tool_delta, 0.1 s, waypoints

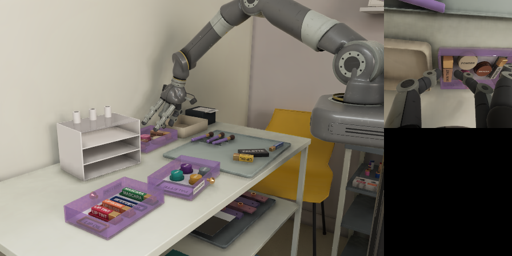R -99 382 1476, -25 96 12, -54 -4 -84, 27, tips 0 -27 176, 30 123 159, 0 24 178, -30 124 157. Base. Camera 460, 0 26 96, 100 -1 0

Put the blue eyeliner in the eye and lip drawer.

R524492472500501511493i500502498m500498499r500501500 B500500499
